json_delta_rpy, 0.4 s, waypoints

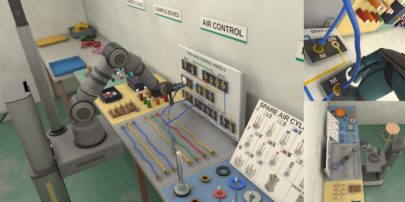R 614 120 181, 99 -3 -10, -1 94 -34, 22, tips 13 22 105, 18 58 105, 3 55 105. Base. Camera -79 -1129 881, 33 82 -48, 89 -43 -12

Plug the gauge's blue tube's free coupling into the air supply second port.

{"arm": {"position": {"x": -4.3, "y": -0.1, "z": -0.3}, "rotation": {"roll": 0.0, "pitch": -0.1, "yaw": 0.0}, "grip": 0.28, "thumb": {"thumb_x": 0.1, "thumb_y": -0.4, "thumb_z": 0.1}, "index": {"index_x": 0.0, "index_y": -1.2, "index_z": -0.1}, "middle": {"middle_x": 0.1, "middle_y": 1.2, "middle_z": 0.1}}, "base": {"forward": -0.1, "left": 0.0, "turn_left": 0.0}}
